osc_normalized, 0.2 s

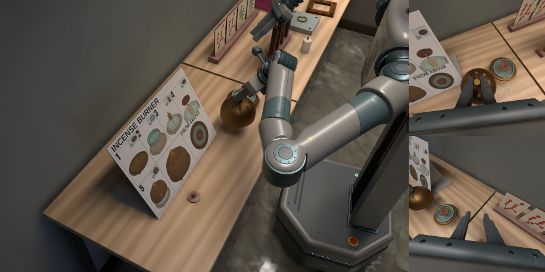R 558 -154 1009, 58 33 -75, 40 -91 -9, 39. L 534 186 966, 49 -23 -84, -42 -91 0, 21. Camera 370 1192 1867, 19 -65 -74, -95 -30 3

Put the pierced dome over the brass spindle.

[-0.001, -0.003, 0.000, 0.000, 0.000, 0.000, 0.40, 0.027, -0.169, 0.033, -0.003, 0.000, -0.042, 0.74]
